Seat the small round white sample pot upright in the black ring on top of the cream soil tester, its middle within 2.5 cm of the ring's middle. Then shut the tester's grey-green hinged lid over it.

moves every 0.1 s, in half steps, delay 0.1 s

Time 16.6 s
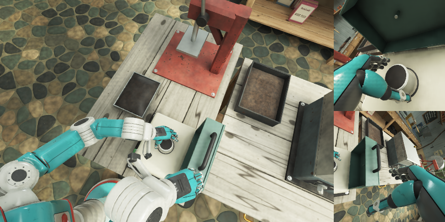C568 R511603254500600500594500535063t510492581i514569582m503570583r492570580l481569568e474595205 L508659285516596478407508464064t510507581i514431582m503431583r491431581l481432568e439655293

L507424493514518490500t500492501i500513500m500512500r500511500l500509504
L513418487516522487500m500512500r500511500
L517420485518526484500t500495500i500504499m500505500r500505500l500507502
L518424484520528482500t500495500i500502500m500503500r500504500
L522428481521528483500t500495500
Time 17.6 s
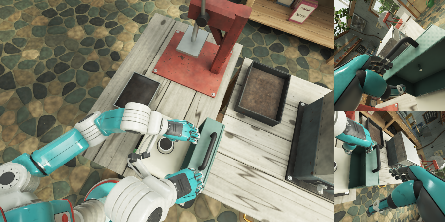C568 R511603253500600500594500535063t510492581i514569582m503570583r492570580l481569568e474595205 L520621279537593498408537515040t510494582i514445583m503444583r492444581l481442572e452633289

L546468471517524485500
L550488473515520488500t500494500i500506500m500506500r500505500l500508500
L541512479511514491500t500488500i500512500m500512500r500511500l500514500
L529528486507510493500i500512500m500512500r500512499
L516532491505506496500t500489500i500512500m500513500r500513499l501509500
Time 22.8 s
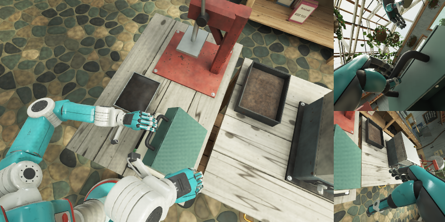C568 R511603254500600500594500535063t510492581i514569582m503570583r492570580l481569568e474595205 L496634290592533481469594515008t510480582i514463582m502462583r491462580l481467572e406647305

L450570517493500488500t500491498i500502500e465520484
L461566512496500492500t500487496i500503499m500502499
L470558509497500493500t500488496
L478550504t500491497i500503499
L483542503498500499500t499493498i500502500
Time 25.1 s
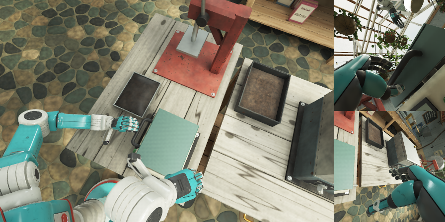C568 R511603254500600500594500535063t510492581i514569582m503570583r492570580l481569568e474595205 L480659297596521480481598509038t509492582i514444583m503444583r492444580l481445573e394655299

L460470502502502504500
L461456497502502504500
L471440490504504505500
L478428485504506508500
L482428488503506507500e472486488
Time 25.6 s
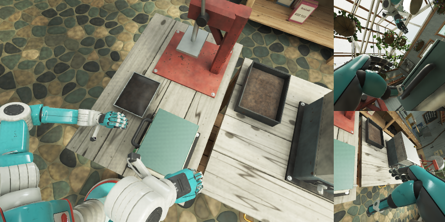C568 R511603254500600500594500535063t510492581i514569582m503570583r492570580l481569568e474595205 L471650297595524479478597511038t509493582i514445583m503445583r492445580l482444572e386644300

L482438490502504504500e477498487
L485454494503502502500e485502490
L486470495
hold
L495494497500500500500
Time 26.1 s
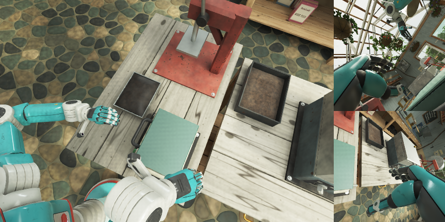C568 R511603254500600500594500535063t510492581i514569582m503570583r492570580l481569568e474595205 L467637296593529476474596514038t509493582i514445583m503445583r492445580l482443572e380642297

hold
hold
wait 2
L501498498
hold
hold
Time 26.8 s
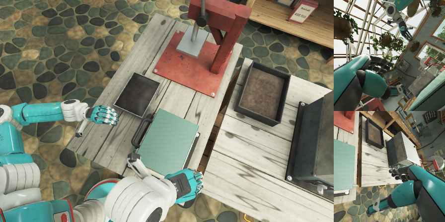C568 R511603254500600500594500535063t510492581i514569582m503570583r492570580l481569568e474595205 L467636296593529476474596514038t509493582i514445583m503445583r492445580l482443572e380642297

hold
hold
hold
hold
L499498497
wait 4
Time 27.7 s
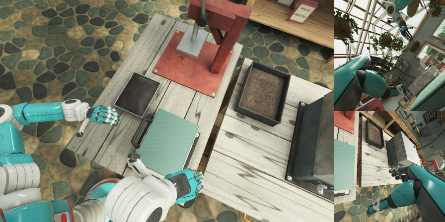C568 R511603254500600500594500535063t510492581i514569582m503570583r492570580l481569568e474595205 L467636296593529476474596514038t509493582i514445583m503445583r492445580l482443572e380642297

hold
hold
hold
hold
hold
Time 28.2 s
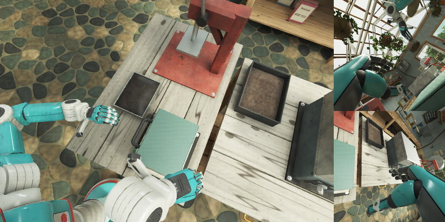C568 R511603254500600500594500535063t510492581i514569582m503570583r492570580l481569568e474595205 L467636296593529476474596514038t509493582i514445583m503445583r492445580l482443572e380642297

done
